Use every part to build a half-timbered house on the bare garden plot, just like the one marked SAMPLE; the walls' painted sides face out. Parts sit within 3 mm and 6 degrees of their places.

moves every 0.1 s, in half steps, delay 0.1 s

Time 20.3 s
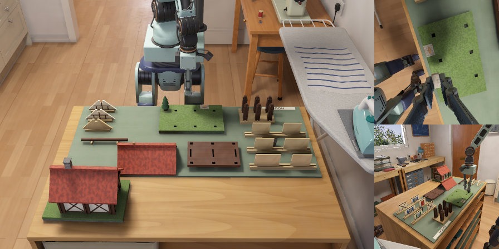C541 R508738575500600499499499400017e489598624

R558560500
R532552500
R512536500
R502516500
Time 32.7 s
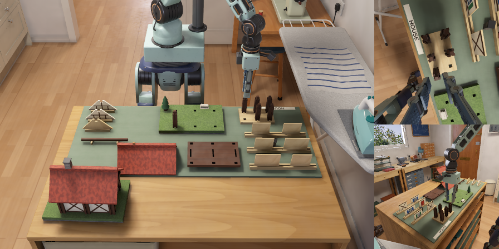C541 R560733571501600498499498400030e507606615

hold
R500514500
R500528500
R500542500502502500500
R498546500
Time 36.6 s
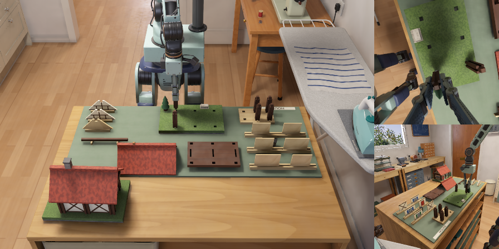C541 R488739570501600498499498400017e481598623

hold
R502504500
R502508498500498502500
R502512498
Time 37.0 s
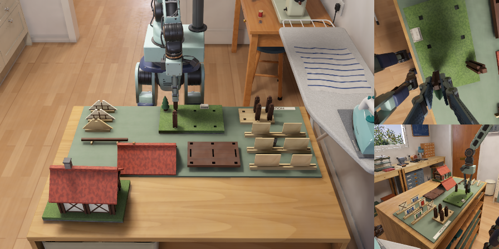C541 R489739570500600498499498400017e481598622

R500514500
R498516500
R498516500500502498500
R500510500
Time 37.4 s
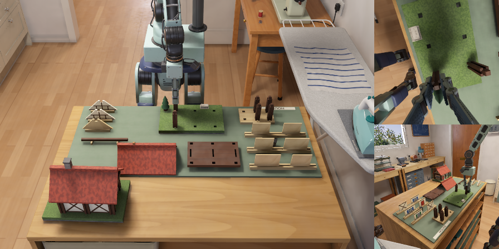C541 R488743570501600498499498400017e481599619

R500504500
hold
hold
R500502500500500500514
hold
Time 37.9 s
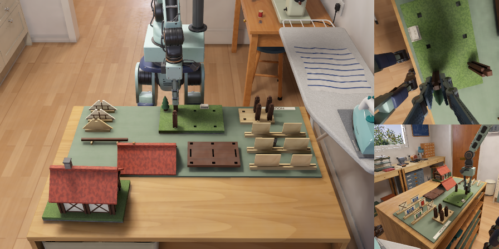C541 R488743570501600498499498400017e481600619

hold
hold
hold
hold
R500484500
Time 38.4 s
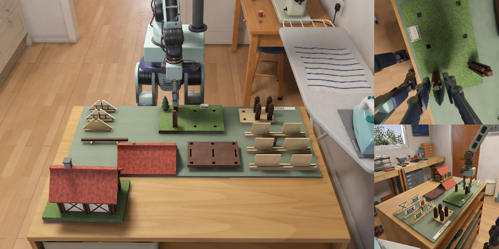C541 R488743570501600498499498400031e481600619

R500466500
R500448500
R500440500
R500450500
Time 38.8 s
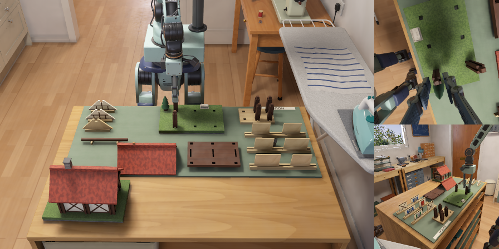C541 R488735570501600498499498400031e480596628

R500466500
R500484498
hold
hold
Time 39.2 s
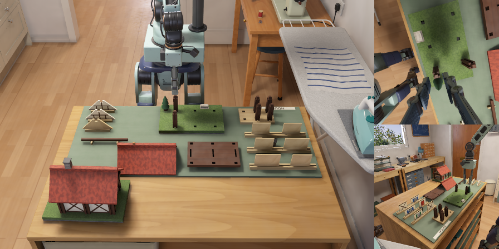C541 R488728570501600498499498400031e480596632

R500500500
B500502500
B500507500
B499513500
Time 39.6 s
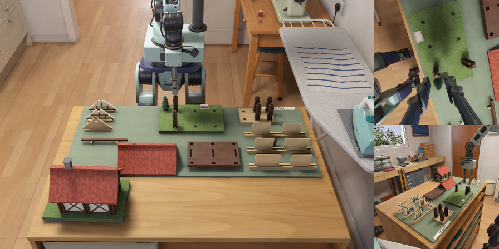C541 R489728570501600498499498400031e481596632

B499518500
B499522500
B500526500
B500529499
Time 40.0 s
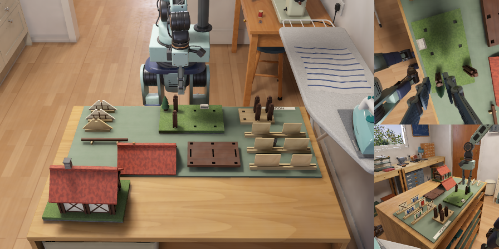C541 R497728570501600498499498400031e491596632

B499532499
B499535500
B499536500
B499536500
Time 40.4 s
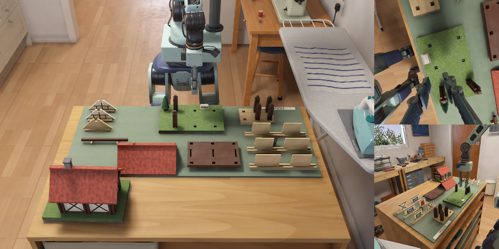C541 R512728570501600498499498400031e506596632

B499536500
B499536500
B499534499
B499531499
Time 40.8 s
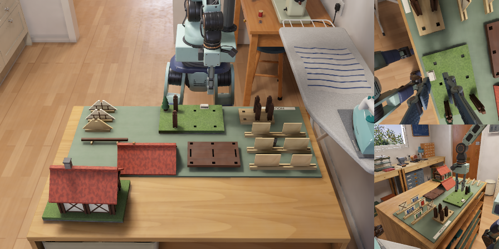C541 R528728570501600498499498400031e521596632

B500527500
B500524500
B500520500
B499516500
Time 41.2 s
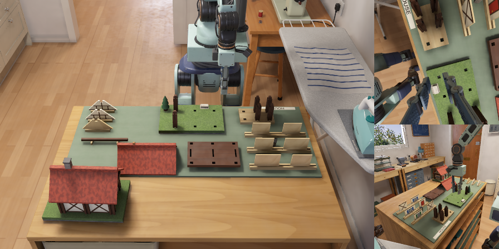C541 R539728570501600498498498400031e532596632

B499511500
B500506500
hold
hold
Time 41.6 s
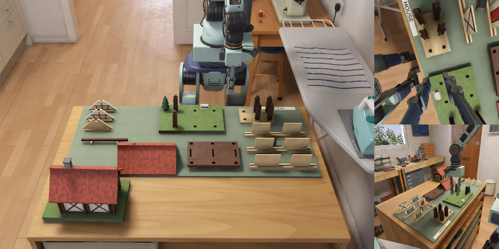C541 R543728570501600498498498400031e535596632

hold
hold
hold
R508492496
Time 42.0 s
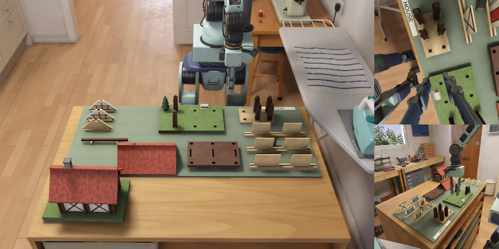C541 R543728570501600498498498400031e535596632

R520484492
R542490482
R562504474
R580514466
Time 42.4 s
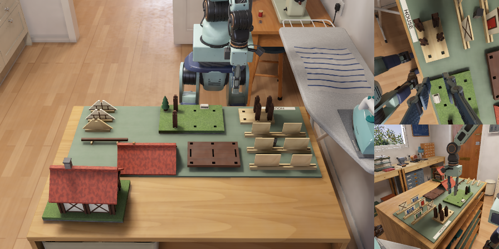C541 R552727567501600498498498400031e537596630

R590518462
R582518466
R568520472
R542520482
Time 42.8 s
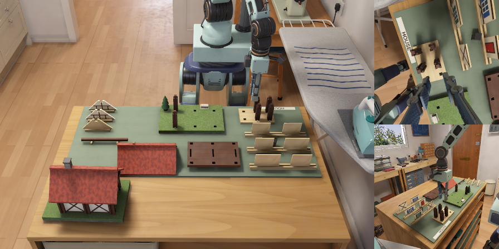C541 R570731560500600499498499400031e543600618

R522518490
R508510496
hold
hold
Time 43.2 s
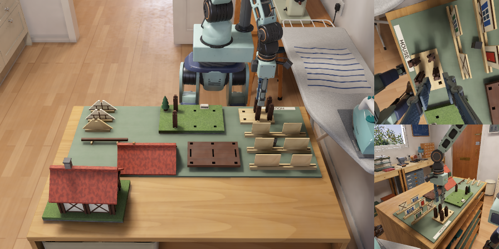C541 R573733558501600498498498400031e545602615

hold
hold
R500512500
R500528500
R500542500
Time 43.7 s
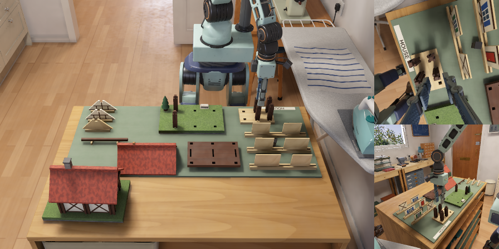C541 R572735558501600498498498400031e545603614

R500546500
R500538502
R500524502
R500510500
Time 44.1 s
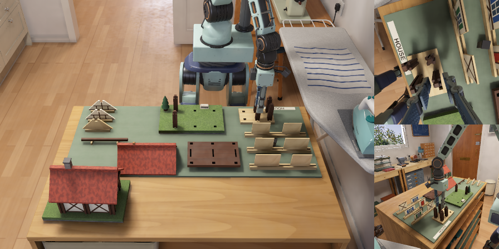C541 R573744558501600498499498400031e547606608

hold
hold
R500500500500500498480
hold
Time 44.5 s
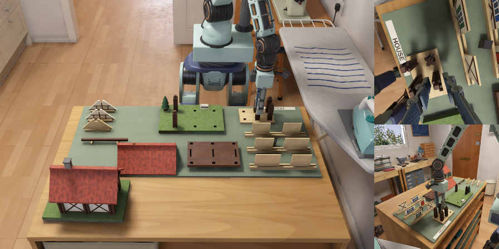C541 R573745558501600498499498400030e547606608

hold
hold
hold
hold
R500488500500500500492
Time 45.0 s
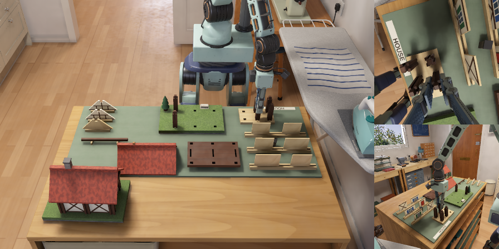C541 R572745558502600498498498400017e547606608

R496474498
R480468496
R460470492
R430480488
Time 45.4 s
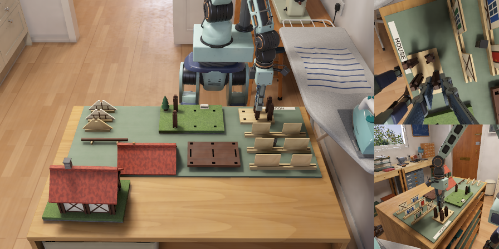C541 R570739558502600498499498400017e543603612

R406488482
R394494480
R388496478500500502500
R388498478
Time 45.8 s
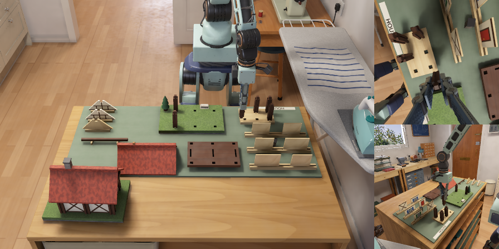C541 R549737553502600498498498400017e535602612

R390498478
R390496480
R390496480
R402500482
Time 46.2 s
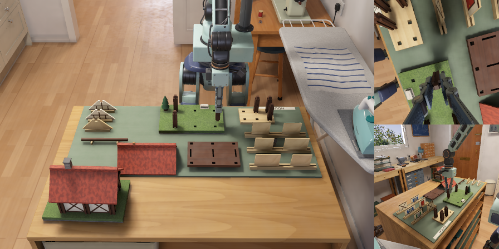C541 R525736548502600498499498400017e526604610

R418504484
R446510490e488510484
R470512494e496508486
R490508496
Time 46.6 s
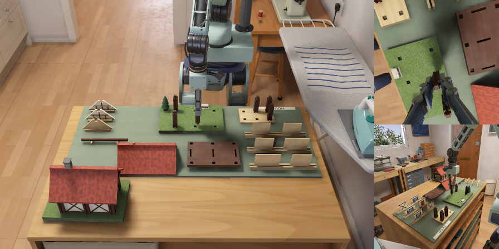C541 R509738545502600498499498400017e521606607

R498504500
hold
hold
R502504498
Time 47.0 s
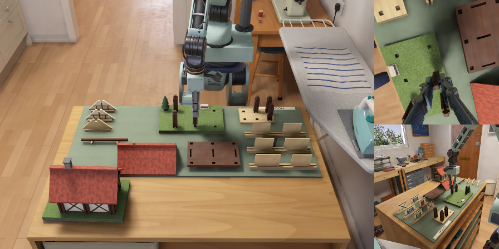C541 R508738545501600498499498400017e521606607

R502508500500498502500
R500512500
R500512500
R498516500502500498500
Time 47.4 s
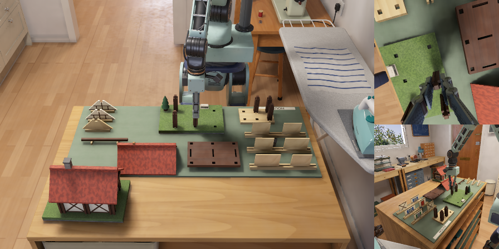C541 R508740545500600498499498400017e521607605

R498518500
hold
R500502500
hold
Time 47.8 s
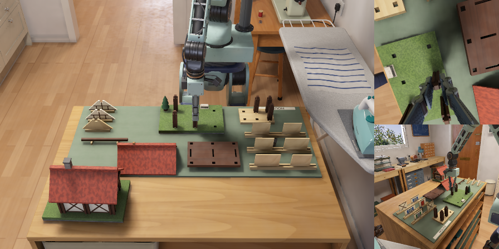C541 R508743545501600499499499400017e520608603

hold
R500502500500500500514
hold
hold
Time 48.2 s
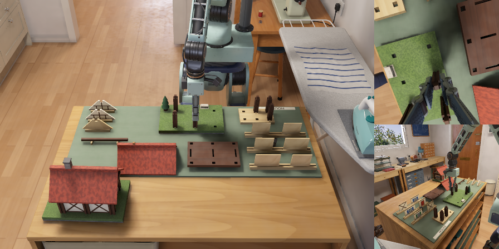C541 R508743545501600499499499400030e520608603

hold
hold
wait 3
R500484500
R500466500
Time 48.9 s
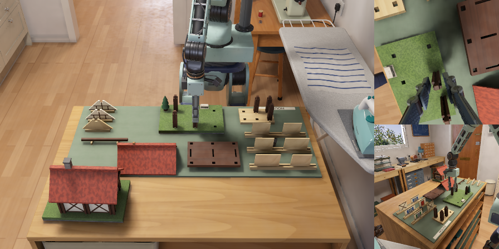C541 R508743545501600499499499400031e520608604

R500448500
R506438502
R528434510
R556438520
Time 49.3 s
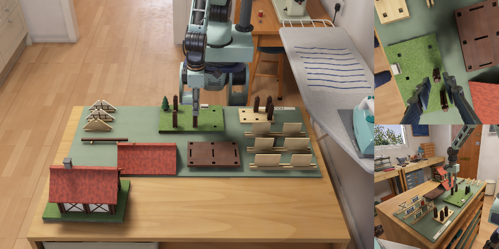C541 R509731545501600499499499400031e523603613

R582460532
R600486538
R606504540500502498500
R608514542
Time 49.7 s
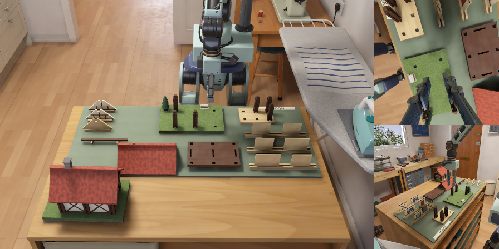C541 R528724553501600498499498400031e531598623

R606516542
R606516540
R606516540
R604516540
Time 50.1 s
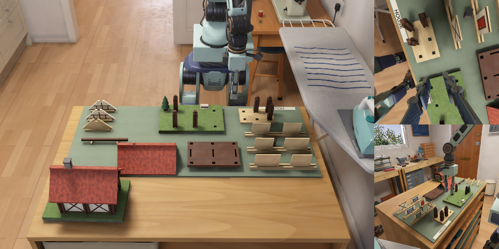C541 R552728562501600498498498400031e536597626

R592516536
R576518528
R552520520500500498500
R526518510
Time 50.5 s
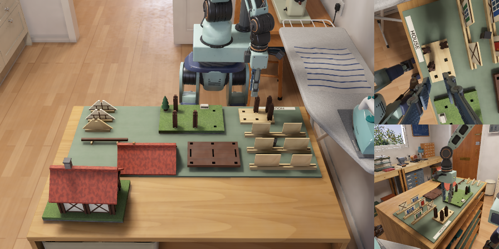C541 R570731570501600498499498400031e541598624

R510510504
hold
hold
R500500500
